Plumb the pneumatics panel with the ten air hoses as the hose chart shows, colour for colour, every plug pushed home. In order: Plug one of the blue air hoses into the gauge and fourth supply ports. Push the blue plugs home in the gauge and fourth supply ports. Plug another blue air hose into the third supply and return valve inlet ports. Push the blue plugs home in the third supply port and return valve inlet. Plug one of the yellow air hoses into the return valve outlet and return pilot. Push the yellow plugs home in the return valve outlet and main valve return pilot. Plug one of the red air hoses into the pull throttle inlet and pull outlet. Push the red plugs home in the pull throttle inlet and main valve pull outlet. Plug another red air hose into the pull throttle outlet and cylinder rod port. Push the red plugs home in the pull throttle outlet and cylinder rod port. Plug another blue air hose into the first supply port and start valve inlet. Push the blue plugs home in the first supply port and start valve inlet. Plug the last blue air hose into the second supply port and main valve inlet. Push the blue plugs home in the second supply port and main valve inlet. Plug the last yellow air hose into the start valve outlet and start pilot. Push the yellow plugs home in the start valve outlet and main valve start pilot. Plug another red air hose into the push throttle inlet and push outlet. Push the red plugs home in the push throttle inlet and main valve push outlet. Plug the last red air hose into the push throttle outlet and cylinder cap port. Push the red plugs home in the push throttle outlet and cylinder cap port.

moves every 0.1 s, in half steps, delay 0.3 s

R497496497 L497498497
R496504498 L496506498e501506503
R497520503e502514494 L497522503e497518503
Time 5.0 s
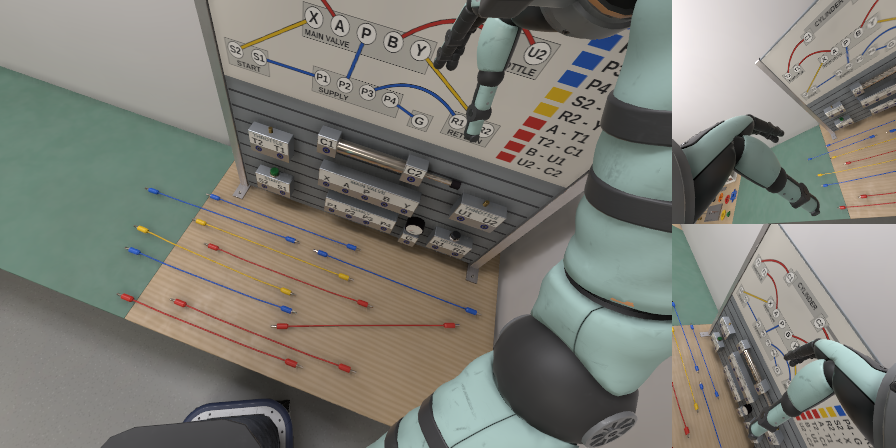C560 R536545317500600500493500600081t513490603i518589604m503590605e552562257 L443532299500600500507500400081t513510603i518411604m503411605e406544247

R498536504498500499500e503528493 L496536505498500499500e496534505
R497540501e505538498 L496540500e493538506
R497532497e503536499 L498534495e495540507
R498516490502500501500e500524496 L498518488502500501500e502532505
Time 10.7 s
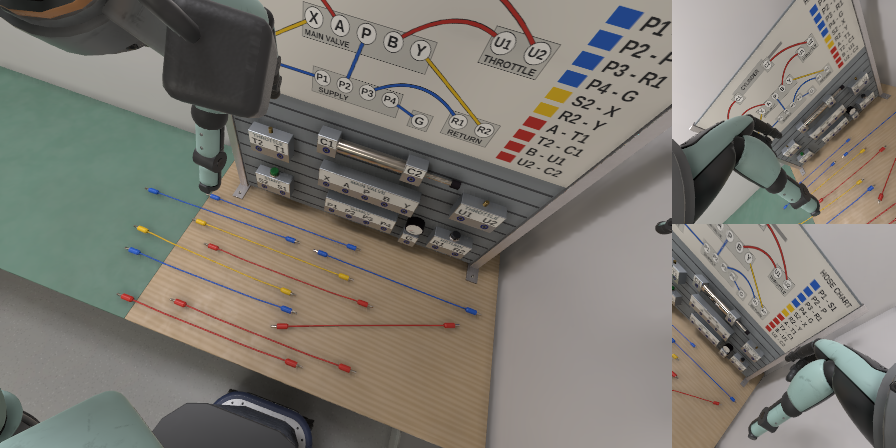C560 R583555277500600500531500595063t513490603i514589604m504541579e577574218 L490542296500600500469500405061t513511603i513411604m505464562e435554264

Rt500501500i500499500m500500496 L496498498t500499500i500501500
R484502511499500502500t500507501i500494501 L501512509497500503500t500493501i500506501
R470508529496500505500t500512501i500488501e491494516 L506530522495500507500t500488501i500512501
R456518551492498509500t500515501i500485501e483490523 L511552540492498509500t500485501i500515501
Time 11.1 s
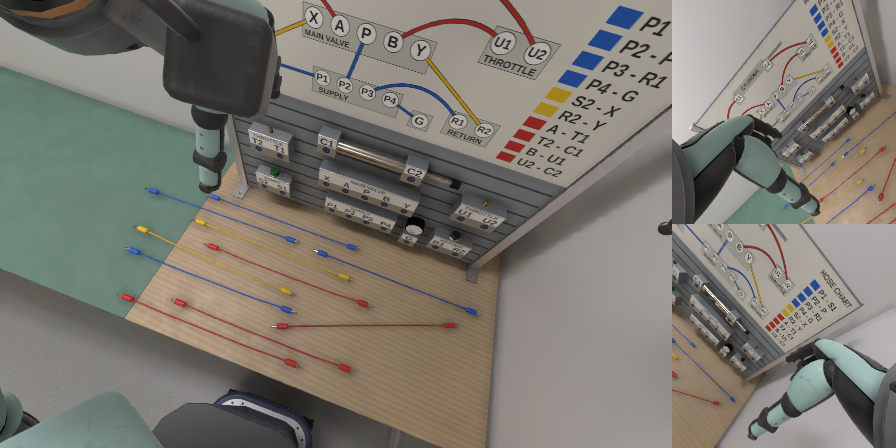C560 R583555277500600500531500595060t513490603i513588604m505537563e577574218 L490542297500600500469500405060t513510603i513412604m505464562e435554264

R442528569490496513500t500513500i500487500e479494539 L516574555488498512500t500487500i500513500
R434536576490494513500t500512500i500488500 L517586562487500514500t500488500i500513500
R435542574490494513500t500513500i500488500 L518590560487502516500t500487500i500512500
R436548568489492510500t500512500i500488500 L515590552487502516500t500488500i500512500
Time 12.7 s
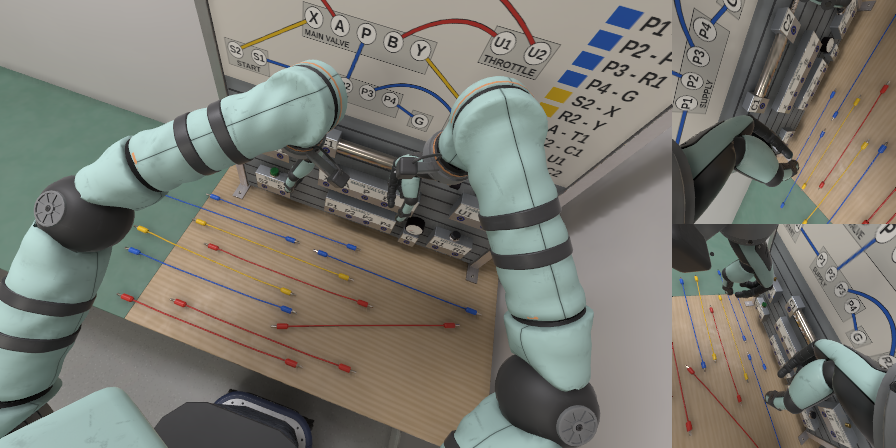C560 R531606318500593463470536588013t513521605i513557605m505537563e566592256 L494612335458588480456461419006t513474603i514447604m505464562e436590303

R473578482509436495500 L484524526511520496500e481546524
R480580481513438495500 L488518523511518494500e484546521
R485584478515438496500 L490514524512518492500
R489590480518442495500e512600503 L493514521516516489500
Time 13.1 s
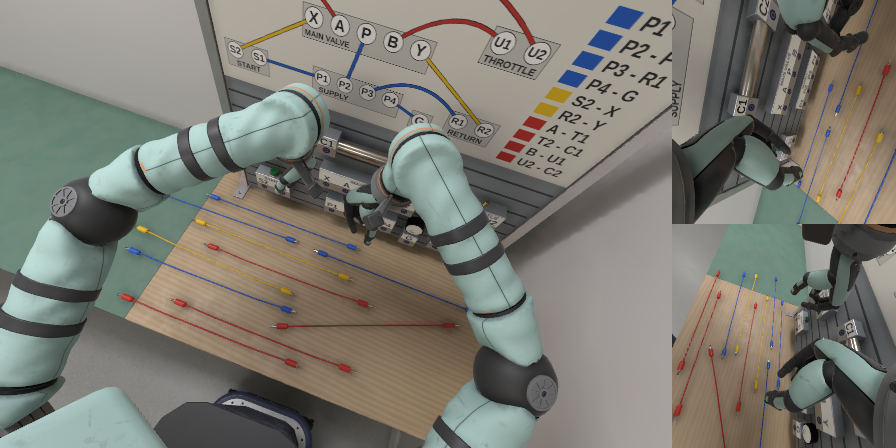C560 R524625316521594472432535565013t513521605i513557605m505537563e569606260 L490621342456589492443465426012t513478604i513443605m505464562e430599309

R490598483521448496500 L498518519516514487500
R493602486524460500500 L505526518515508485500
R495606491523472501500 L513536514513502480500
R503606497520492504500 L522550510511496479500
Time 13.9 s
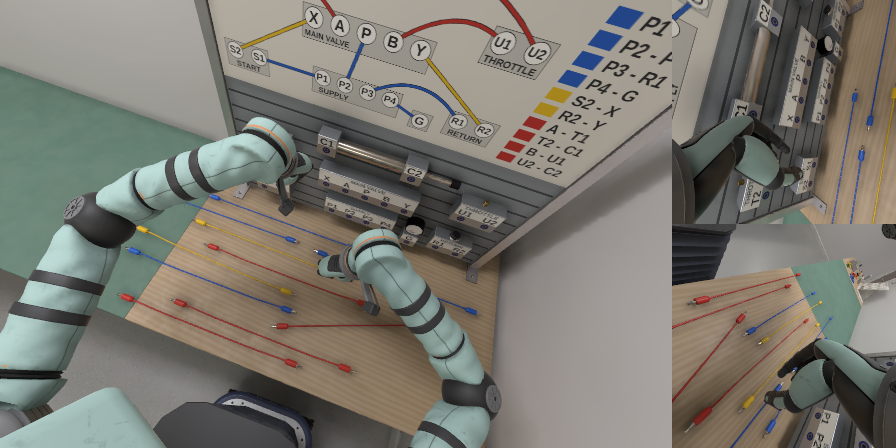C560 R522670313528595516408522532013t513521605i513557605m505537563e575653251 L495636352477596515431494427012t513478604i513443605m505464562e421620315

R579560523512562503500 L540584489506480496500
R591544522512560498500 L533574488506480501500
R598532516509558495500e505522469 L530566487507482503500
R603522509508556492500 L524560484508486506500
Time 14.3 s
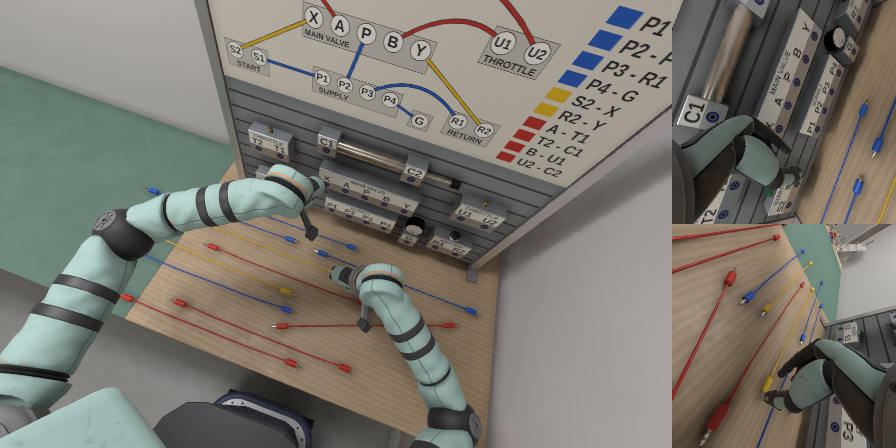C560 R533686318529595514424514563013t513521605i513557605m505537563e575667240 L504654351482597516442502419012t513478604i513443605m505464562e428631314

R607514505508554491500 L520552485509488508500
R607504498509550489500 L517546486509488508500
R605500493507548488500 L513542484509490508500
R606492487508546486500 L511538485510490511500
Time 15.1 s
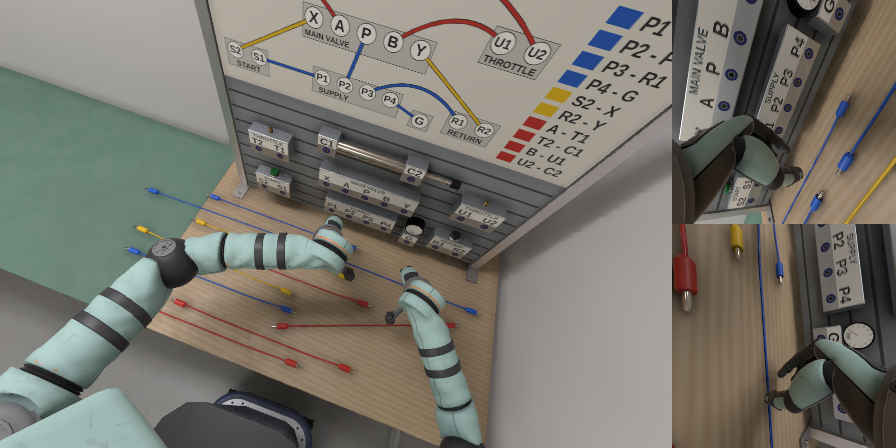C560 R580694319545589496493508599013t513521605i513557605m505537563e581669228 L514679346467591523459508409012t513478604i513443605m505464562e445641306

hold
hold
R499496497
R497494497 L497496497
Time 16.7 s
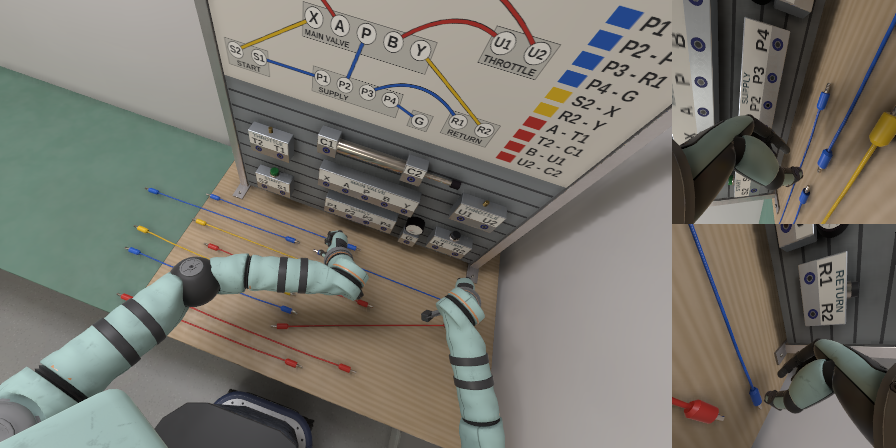C560 R611687309552583482532500595013t513521605i513557605m505537563e585665222 L515687343453582532464515408012t513478604i513443605m505464562e453645300

hold
hold
hold
hold
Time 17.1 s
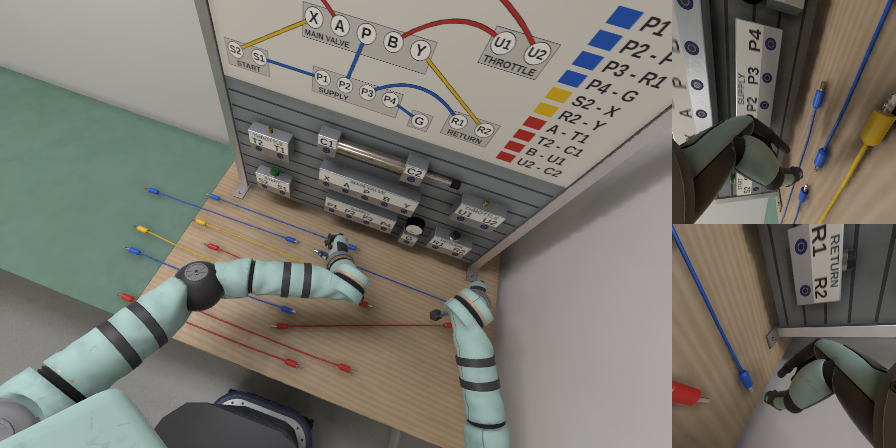C560 R614686307554582480537499593013t513521605i513557605m505537563e585665222 L515688343451581533464516408012t513478604i513443605m505464562e453645300

hold
hold
R496496500
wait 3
R496528498500496500500 L496524500
R496556500500494500500 L495550502500498500500
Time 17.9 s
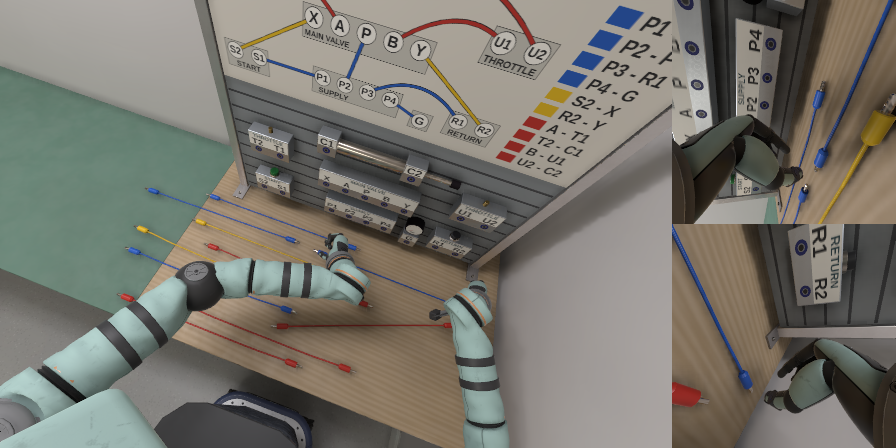C560 R614686307554582480537499593013t513521605i513557605m505537563e585665222 L515688343451581533464516408012t513478604i513443605m505464562e453645300

R497554501 L497548503
R497540501t500504500i500497500 L500536504t500497500i500502500
R496520498t500507500i500495500 L499520502t500495500i500505500
R496506498 L496506498
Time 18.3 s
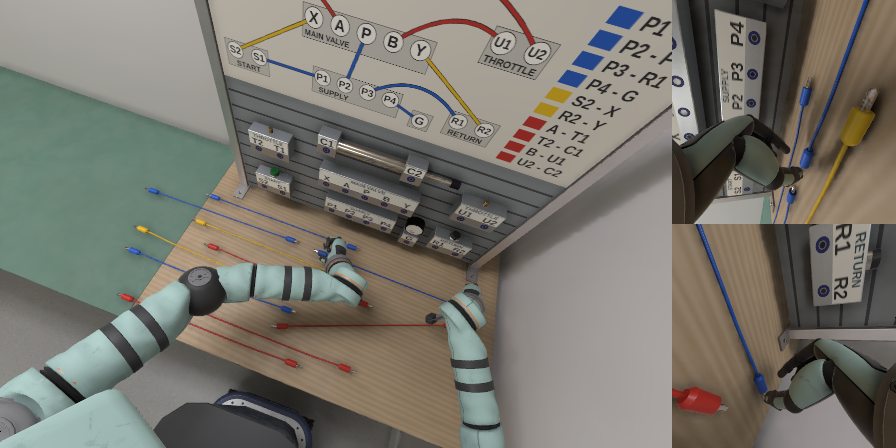C560 R614696308554582481534500594013t513521605i513557605m505537563e584668221 L515696343451581532465516408012t513478604i513443605m505464562e455649297

R496500498t500506500i500495500 L494502498t502496500i500505500
Rt500506500i500495500 L496502500t502496500i500505500
Rt500506500i500494500 Lt502496500i500505500
Rt501504499i501496499 Lt503498500
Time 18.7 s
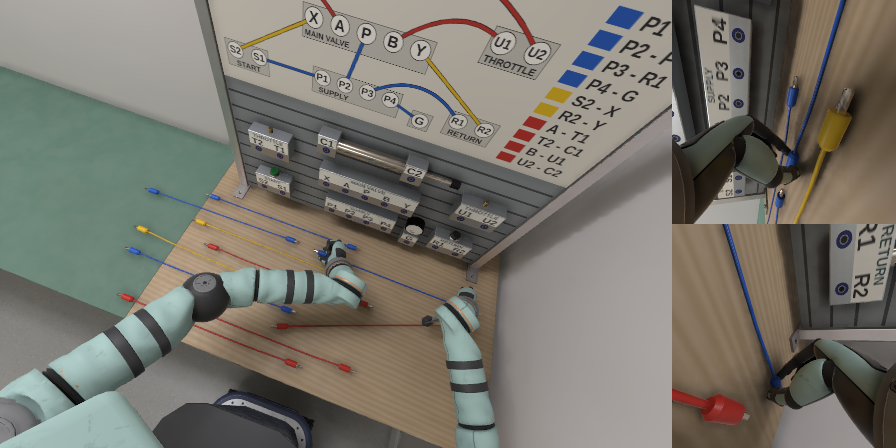C560 R613699307554582481534499594004t512528605i513553606m505537563e583669220 L515699343451581533465516408005t510474604i513448605m505464562e456650296

Rt502509497i502491497m500500498 Lt504496499i501505498m500500499
Rt502514495i502487495m500500497 Lt504491497i502510496m500500497
Rt502514494i502485494 Lt504487496i502513495
Rt502515494i503484494m500500497 Li502511496m500500497
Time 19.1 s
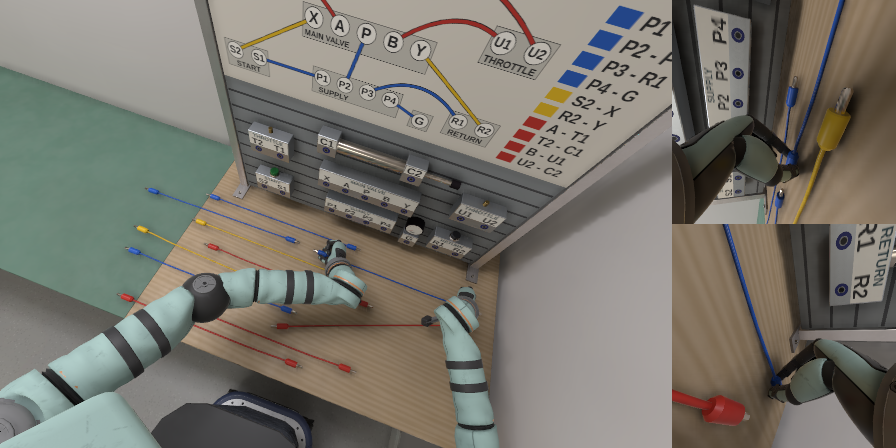C560 R613699308554582481534499594002t512529605i513552606m505537562e583669220 L515699344451581533465516408004t510473604i513450606m505464562e456650296

Rt502514495 L496498500t505487496m500500497
Rm500500497 L496488498493500501500
L498480499485500504500m500500497
L501486498482500507500t503491498i501507498
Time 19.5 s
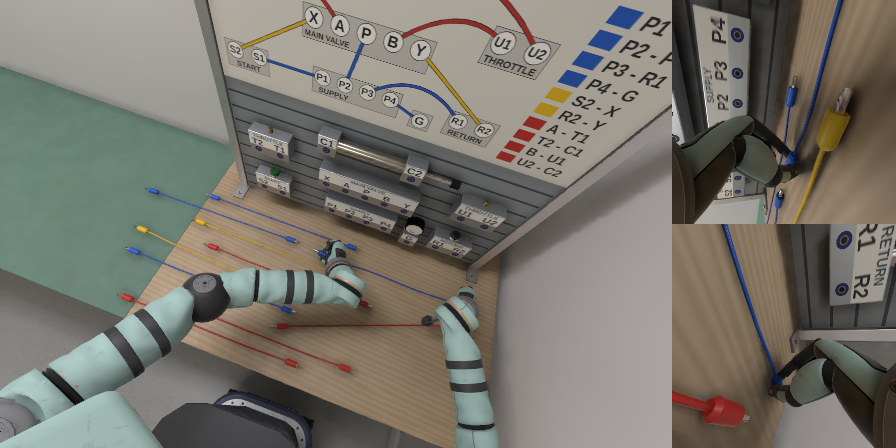C560 R613699308554582481534499594001t512531604i513551606m505537558e584669220 L515699344451581532465515408002t510473604i514452605m505463558e456650296

Rm500500497 L502500496484500506500t502494499i500504499
L499500497490500502500t500498500i500502500m500500501
Lt499501500i500500499
Rm500501498 L496494500i500500499
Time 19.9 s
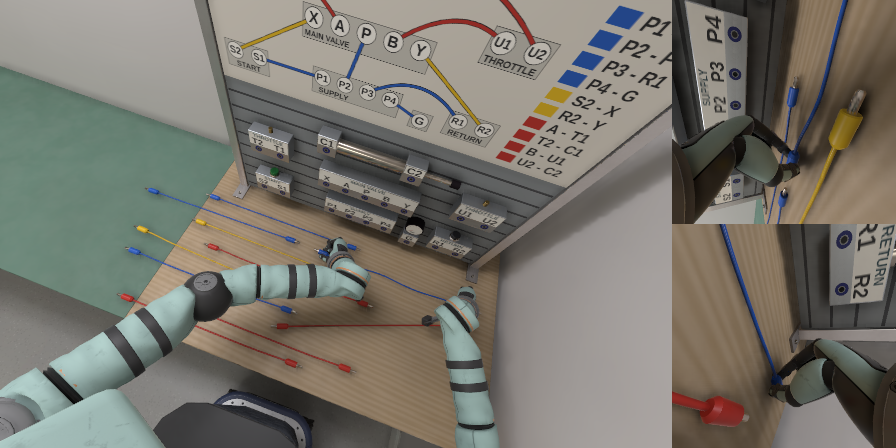C560 R613699308554582481534499594001t512530604i513551606m505537555e584669220 L516698343447582522464502407003t512473604i514451606m505463556e458648295

L496494498t500502499i500499499
Lt500502499i500498500
Lt500503499i500497500
L496496498t501502500i500497500m500500501
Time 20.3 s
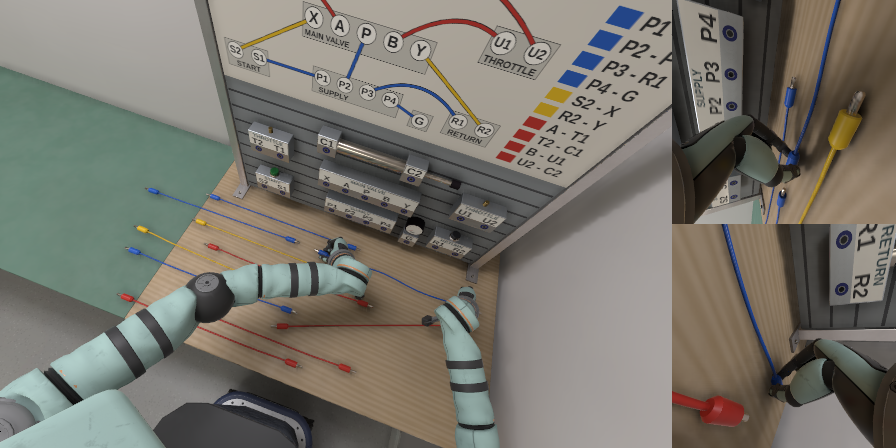C560 R613699308554582481534499594002t512530604i513551606m505538553e584669220 L516697343447582521464501407005t511475604i514450605m505463557e458647295

Lt501500501i499497501m500500502
Lt501500501
Li499498500m500500502
Lt501500500m500500502
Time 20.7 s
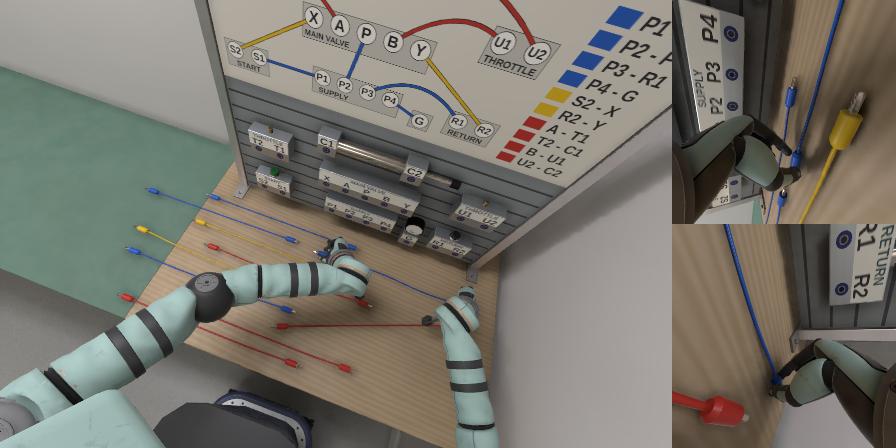C560 R613699308554582481534499594002t512530604i513551606m505538553e584669220 L516697343447582521464501407010t512477604i513446606m505463558e458647295

Lm500500502
L496496498m500500502
hold
Lm500500501
Lm500500501
L496498498500496500500
L496500500500490500500e521488487
L495502502500488500500e525486482
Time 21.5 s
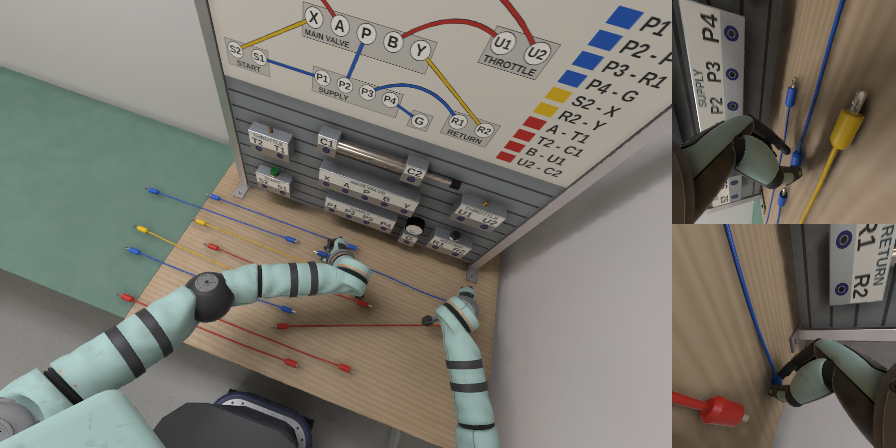C560 R613699308554582481534499594002t512530604i513551606m505538553e584669220 L516697343447582521464501407010t512477604i513444605m505464562e458647295

L495502502500488500500
L496502500500492500500t500496500i500504500
L496502498e513494490
Lt500496500i500505500e506492496
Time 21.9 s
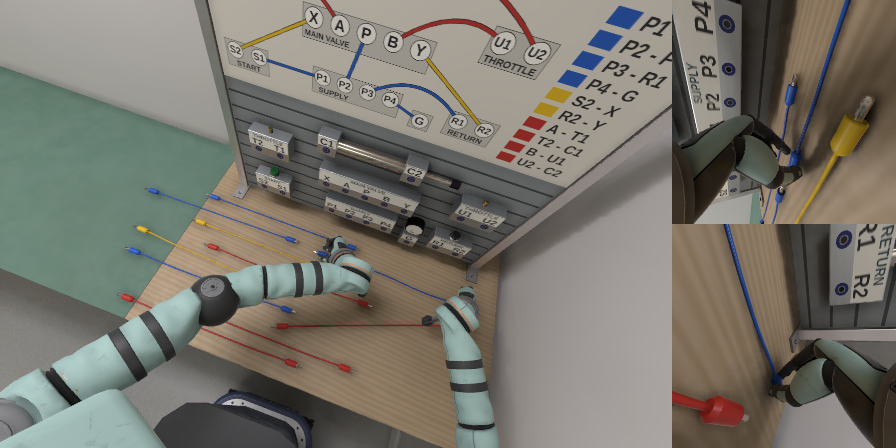C560 R613699308554582481534499594002t512530604i513551606m505538553e584669220 L515698344445582516472501404010t512477604i513444605m505464562e462645292

Lt500496500i500505500
Lt501496500i501505500
Lt500499500i500502500
Lt501495498i501507497m500500499
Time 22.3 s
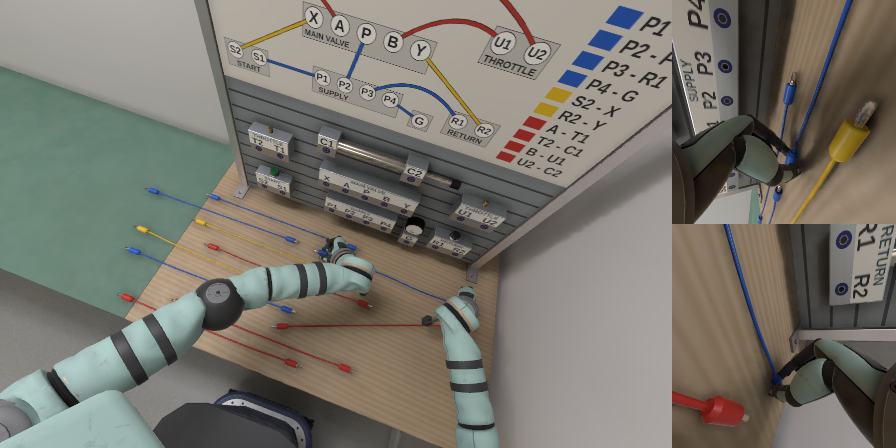C560 R613699308554582481534499594002t512530604i513551606m505538553e584669220 L515699344445582516473501404004t512473604i513448606m505464562e464644291

Lt501490496i502512495m500500497
Lt502487496i503514495
Lt501491497i501507497m500500497
Lt501492498i501506498m500500497
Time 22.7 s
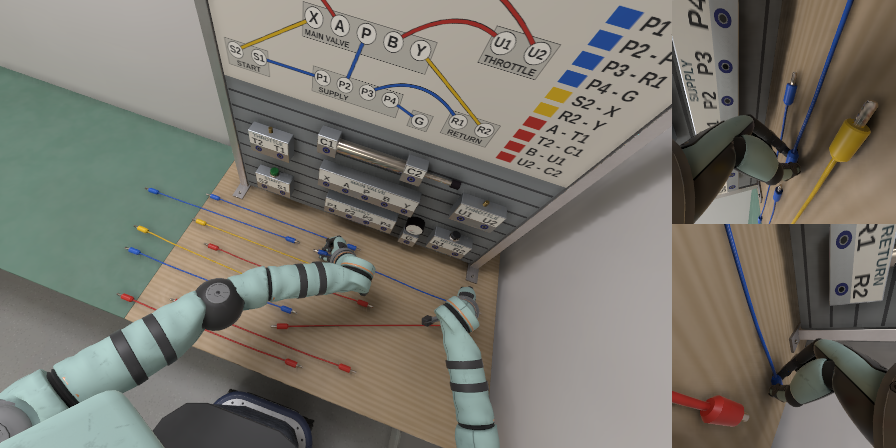C560 R613699308554582481534499594002t512530604i513551606m505538553e584669220 L515699344445582516473501404003t512472604i513451605m505463561e464644291

L497500497t500496499i500503499m500500499
Lt500501500i500501500m500500502
L496500498i500499500m500500502
L496502498t500501500i500499500
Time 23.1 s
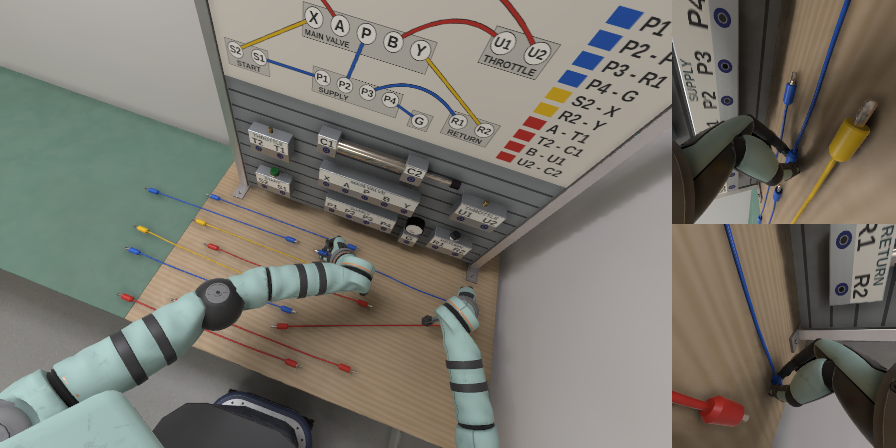C560 R613699308554582481534499594002t512530604i513551606m505538553e584669220 L515699344445582516473501404003t512472604i513451605m505463558e464644291

Lt500501500i500498500
Lt501501500
Lt501498500m500500503
Lt502494499i501503500m500500501
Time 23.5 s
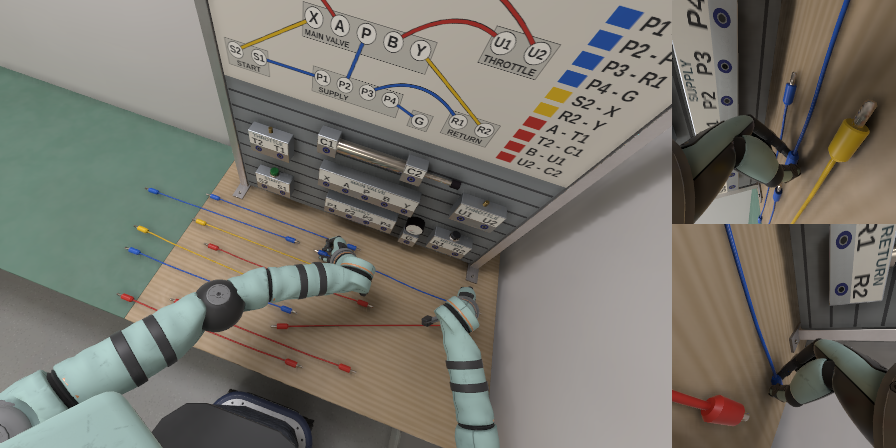C560 R613699308554582481534499594002t512530604i513551606m505538553e583669220 L515699344445582516473501404005t512474604i513450605m505463560e464644291

Lt502489497i501507498m500500498
Lt503486496i502511496
Lt502488496i502511496m500500497
Lt502488496m500500497
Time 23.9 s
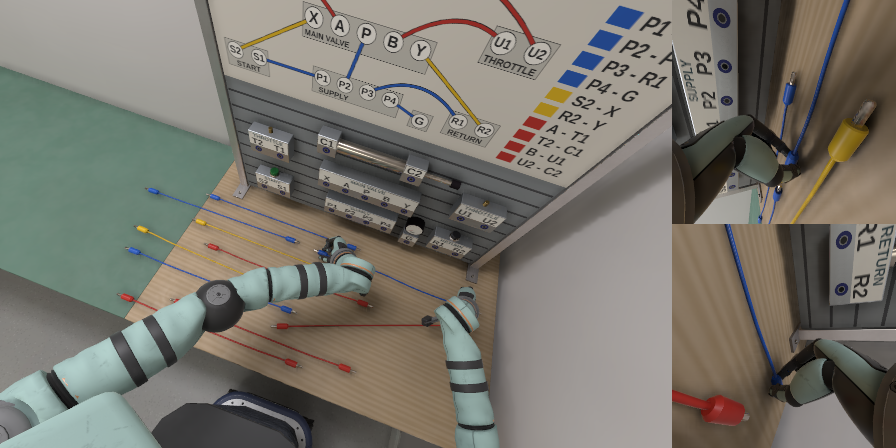C560 R613699308554582481534499594002t512530604i513551606m505538553e584669220 L515699344445582516473501404003t512472604i513451605m505463560e464644291

hold
Lm500500497
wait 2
Re492512503 Lm500500498
Re478530506
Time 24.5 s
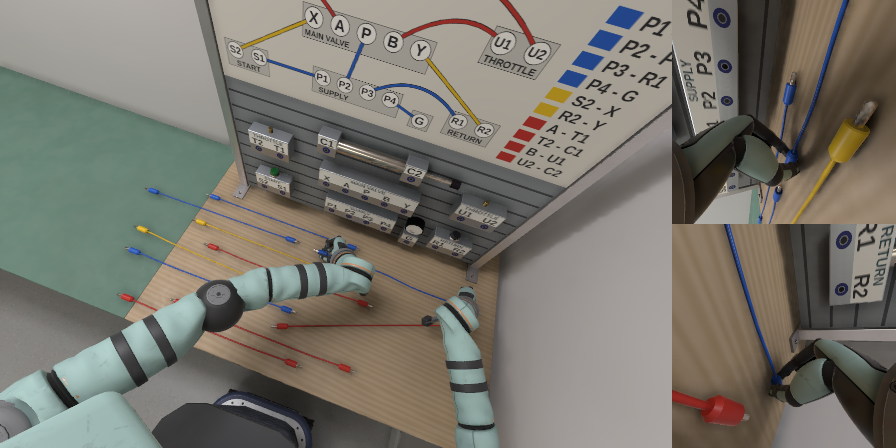C560 R613699308554582481534499594002t512530604i513551606m505538553e584669220 L515699344445582516473501404002t512472604i513451605m505463555e464644291

R498500499500500500500e465542511
Re460544513
hold
Re487510505
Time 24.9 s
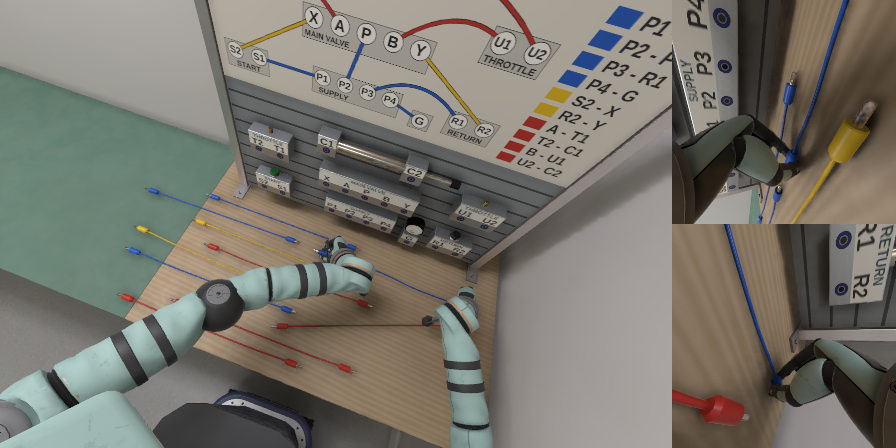C560 R613699308554582481534499594002t512530604i514551606m505538553e579674221 L515699344445582516473501404002t512472604i513451604m506463554e464644291

hold
hold
hold
R493482501497494501500 L499482493497506503500e494484513
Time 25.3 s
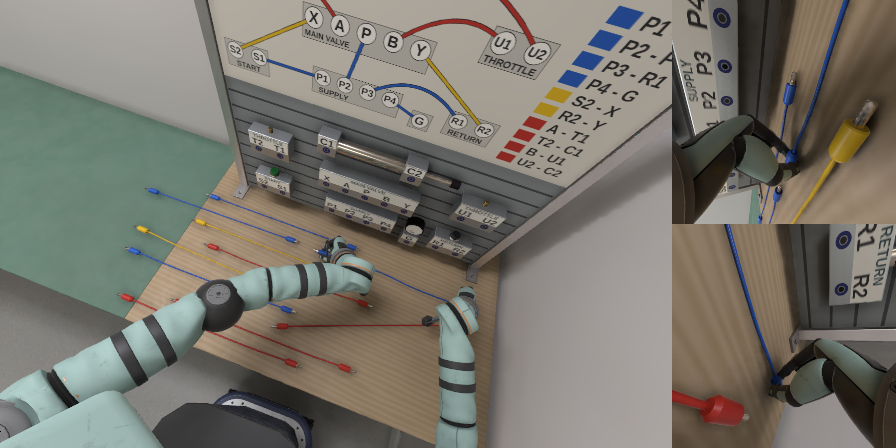C560 R613699308554582482534499594002t512530604i514551606m505538553e576678222 L515699344445582516473501404002t512472604i513451605m506463553e464644291

R487460505492486503500 L503458488492516503500e485468530
R475432509488478503500t503512496i502486495 L505428485489524506500e476452535
R458410510488472503500t503508498i501490497 L506406476485532509500e475444533
R446408509487468505500t503509497i501489496 L506400470483536508500e474446530
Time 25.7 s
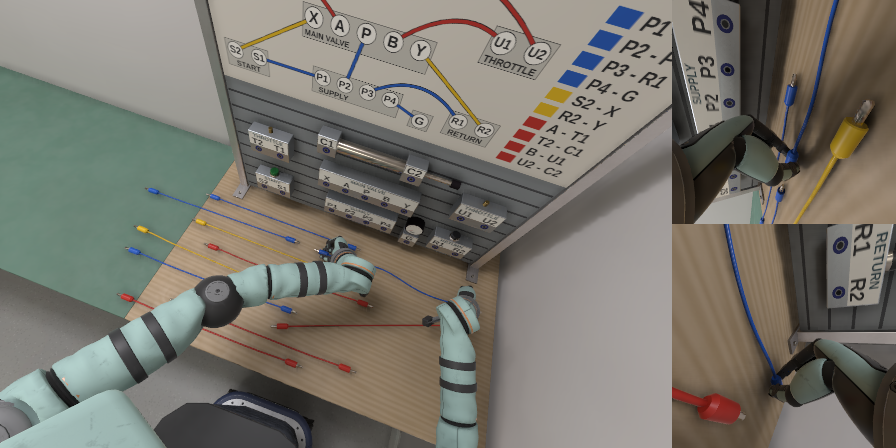C560 R612696309554582482529502596002t512530604i514551606m505538553e577677223 L516695343445581517468498405002t512472604i514451605m506463553e462641294

R438412512486468507500t502511497i501487496 L507402468482536505500e476448525
R429418517488466508500t501513496i502486495 L507410468483536504500
R423422517490464509500t501515495i502485495 L505414469484538502500
R418426514493464510500t501516495 L505418467487540499500
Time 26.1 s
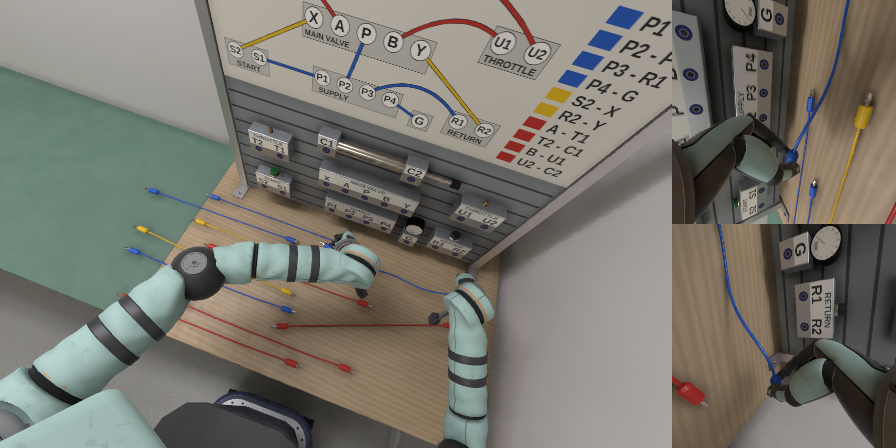C560 R602677311555582487506512599002t514529605i513550605m505538553e578671230 L518675338445581523445486418002t512472604i514451605m506463553e455628302

R414430513495464511500 L507420468488540497500
R410436511499462513500t501515495 L507424468490540493500t501489497i502512496m500499499
R408440511503458512500 L508430471491542490500
R409446509506456511500e486484533 L508436475495544487500
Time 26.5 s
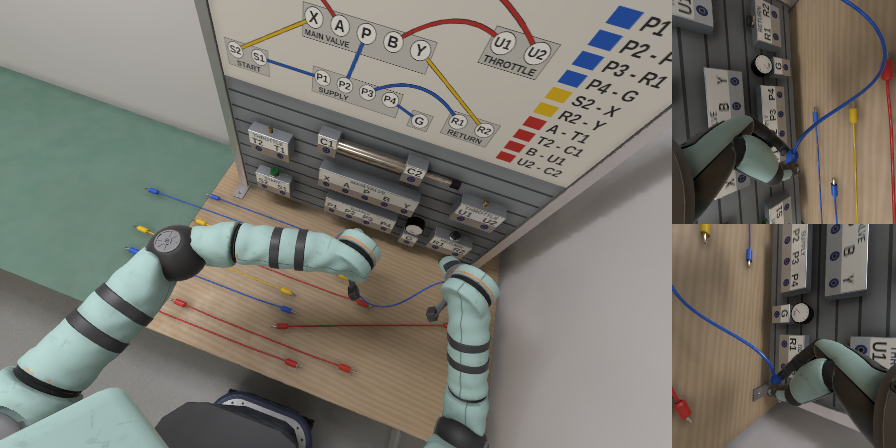C560 R584661315552585497477517596002t514530605i513550606m505538553e577665240 L521658332454583530423479440002t512472604i514451605m506463553e449620306

R412450508508454512500e480492531 L511440479498546484500
R420456505512452512500e481498524 L512448483502548481500
R428462500515452511500e479506519 L510456487504546480500
R442470499516454509500e476514516 L508464491506546481500
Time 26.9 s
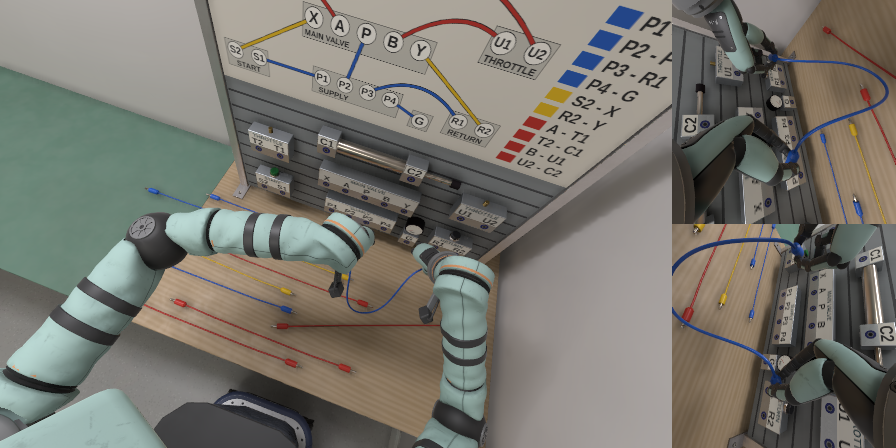C560 R562649319541589520442508581002t514530605i513550606m505538553e575661246 L525643326478588541404487475003t512472604i514451605m506462553e442618309

R452474499518454508500e475518513 L507470494508546482500
R464480498520454504500e475522509 L503480497512544481500
R476486496518456503500t500515495i503484494e477522508 L501486498512542481500
R485492495514464502500t499513496i502486495e482516505 L498492499511534485500
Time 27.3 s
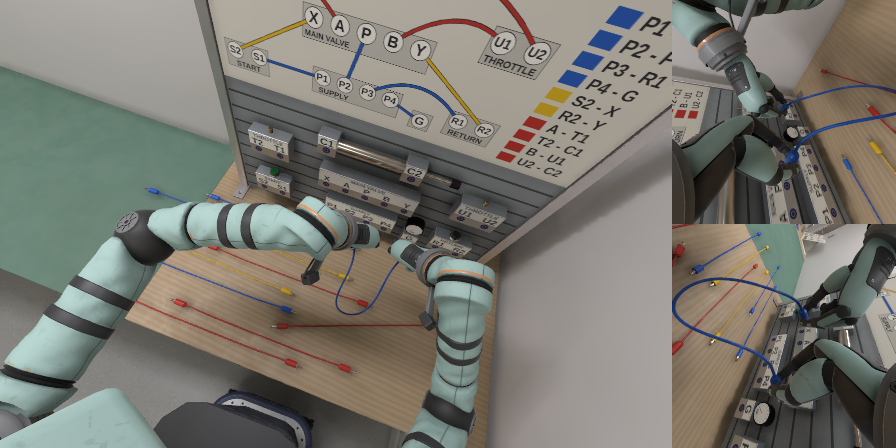C560 R551643319526587541419497559002t514530605i513550606m505538553e570663249 L528636325503588548400500506003t512472604i514451605m506462553e436623312

R493496497511476500500t499508497i502490497e488510503 L497496501508522491500
R497496497504488500500t500507498i501492498 L498496499504512495500t502490497i501509496
R497496497m500500501 Lt501494498i500505498
Ri501492497 L497498497t501496499i500504499m500500501
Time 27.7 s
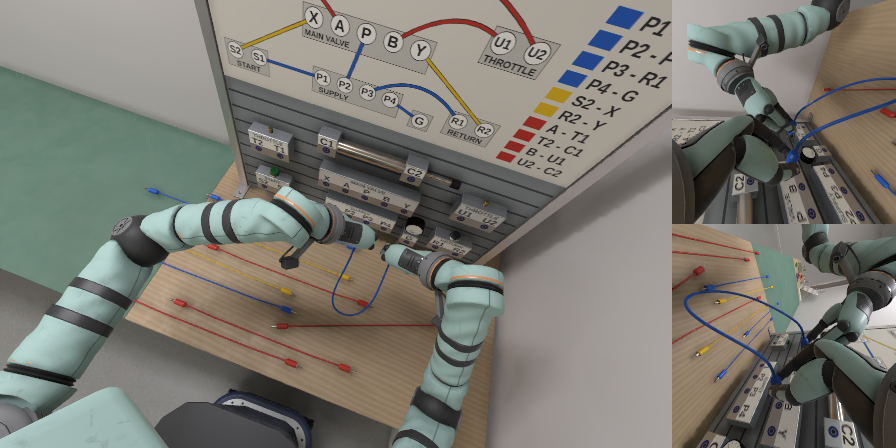C560 R547641319511582557406490533003t512529605i513550606m505538553e567666250 L529634325526582552406510532003t512472604i514451605m506462553e431630313

hold
Lm500501502
Lt501495499i501506498
hold
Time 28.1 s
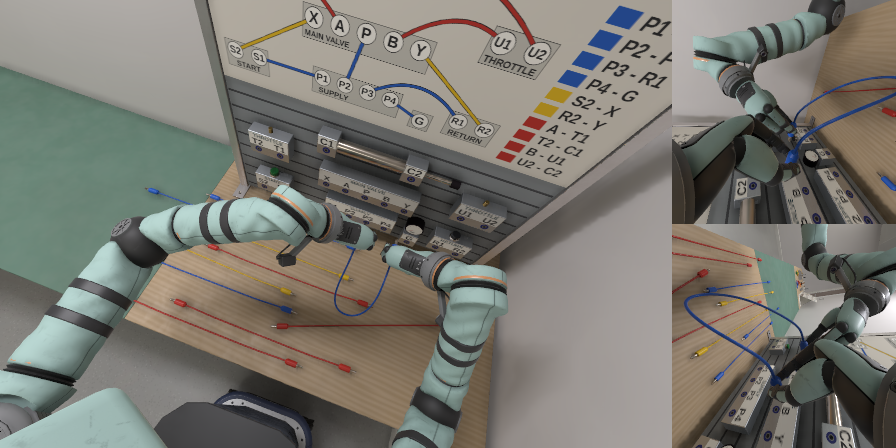C560 R547641319511582557406490532003t512529605i513550606m505538554e567666250 L529634325527581552406510533004t512473604i514450605m506462553e430631313

hold
hold
B500496500
B500485500
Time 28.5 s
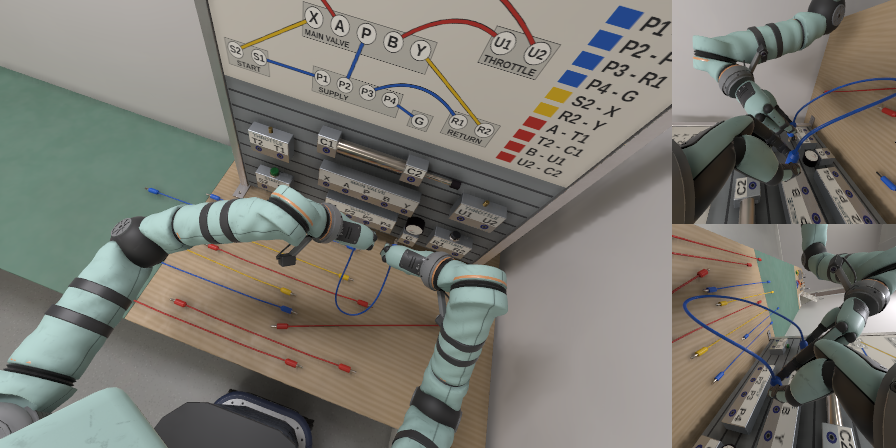C560 R547641319511582556406490532003t512529605i513550605m505538554e567666250 L529634325527582551406510533003t512473604i514451605m506463554e430631313

B501473500
B501468500
B500474499
B500487499
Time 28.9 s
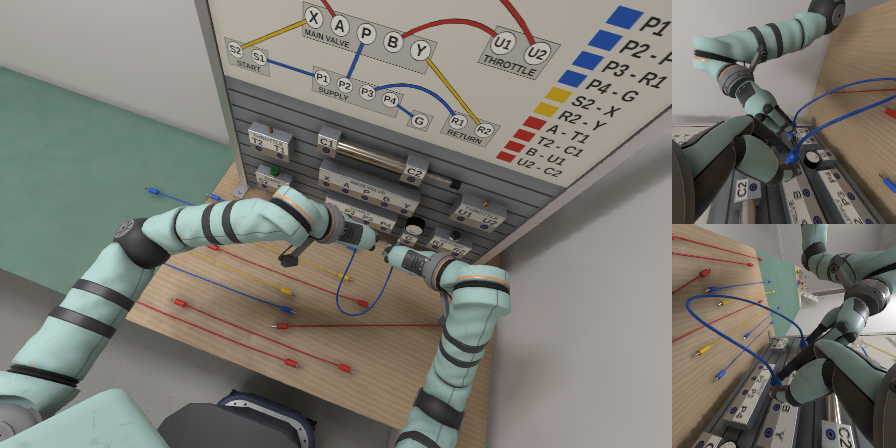C560 R554641317511582556406491532003t512529605i513550605m505538554e573666248 L536634323527581551406510533004t512473605i514451605m506463554e436631312

hold
hold
hold
hold
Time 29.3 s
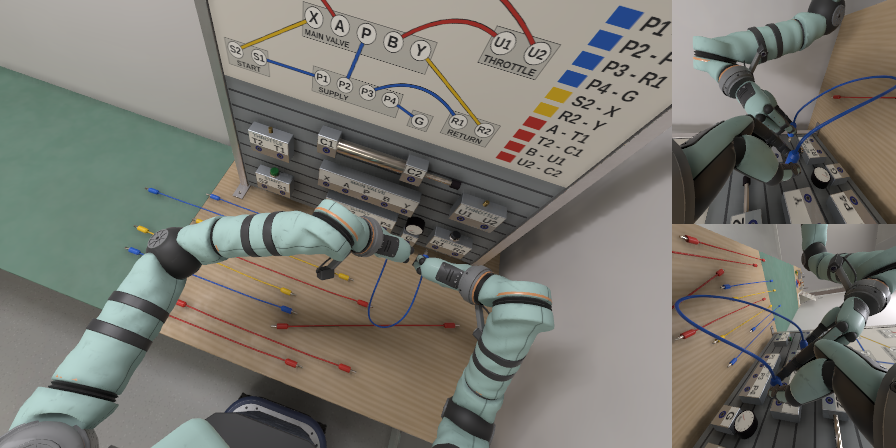C560 R560641315511582556406490533003t512529605i513550605m505538554e580666246 L542634321527581552406510533004t512473605i514451605m506463555e443631310

Rt501509497i501493498m500499501
hold
hold
hold
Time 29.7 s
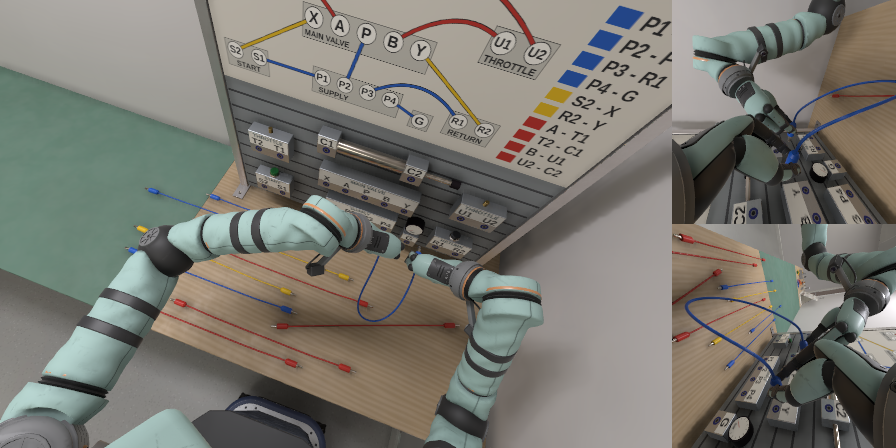C560 R560641315511582556406490533003t512529605i513550605m505538554e580666246 L542634321527582551406510533004t512473605i514451605m506463555e443631309

hold
hold
hold
hold
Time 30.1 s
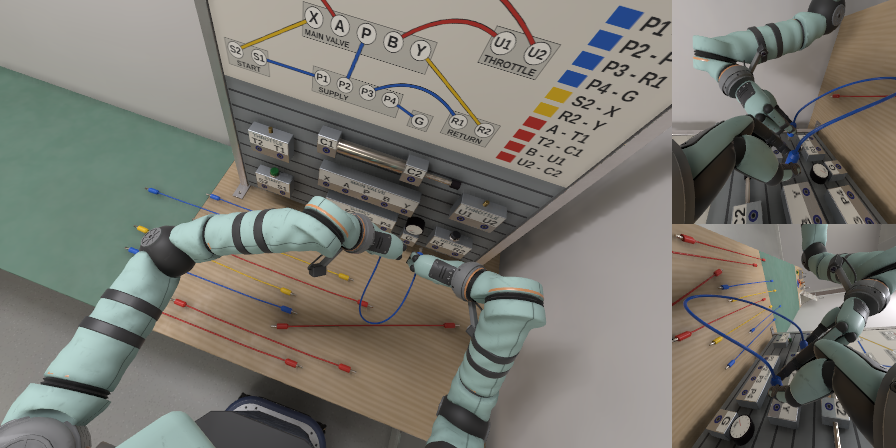C560 R560641315511582556406490533002t512529605i513551606m505537555e580666246 L542634321527582551406510533004t512473605i514451605m506463555e443631309

hold
hold
R500504500492496494500 L496504505496504500500
R502514501483494488500 L494518513492510499500
R504538506477492483500 L494544524490514498500
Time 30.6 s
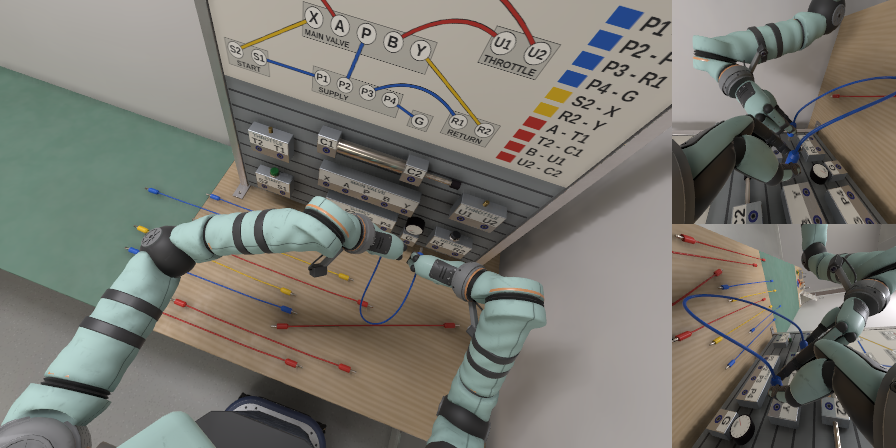C560 R560641315511582556406490533002t512529605i513551606m505537555e580666246 L542634321527582551406510533004t512473605i514451605m506463555e443631309

R506564511475490483500 L495570533489514500500
R506582522483492488500i501491498e471528507 L501586533494510499500t501493498
R505590535495498496500t502510497i502490497m500501499 L509594530t501491498i500507498
R508590547507502503500t502512497i502488496 L516592533502496501500t502490497i501508497m500499499
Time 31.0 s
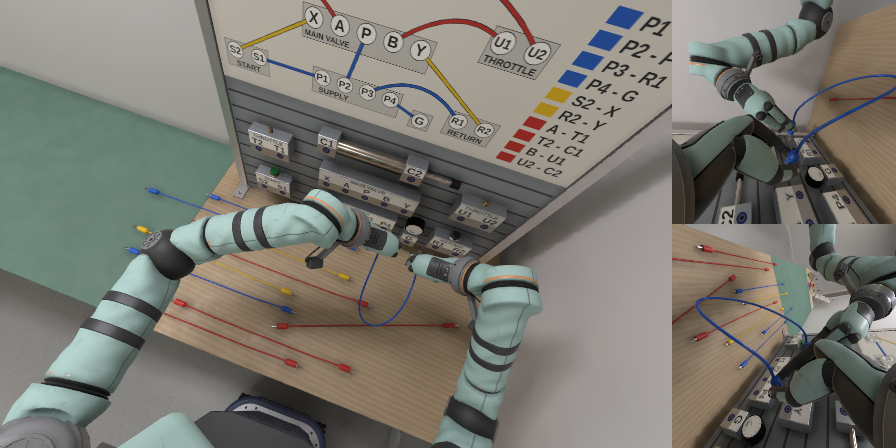C560 R561649316517588545404504528002t512529605i513551606m505537555e583663246 L541642325531584544409513540004t512473605i514451605m506463555e442638309

R512588553514506508500t502513496i502487495m500501499 L522584536506490501500t501489497i501510497
R515584557519508511500t502515495i502486495m500500499 L523580543511488500500t501488497i502512496
R518574560523510512500t502516494i503485494 L524574550511488500500t501487496i502513495m500500499
R515558550521508511500 L520556545509490499500
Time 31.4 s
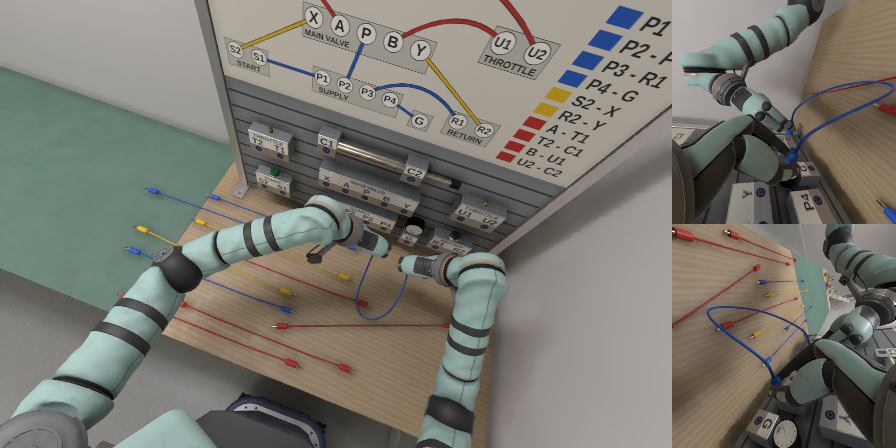C560 R564672327516588545404503527002t512529605i513550606m505538554e570674247 L545666334530585543409513539003t513472604i513451605m506462554e444649305

R512538533517506507500 L514536534509492499500
R504516515t502515495 L505516518
R499500502504504500500
Rt501511497i500489496e491500505 Lt502489496i502510496
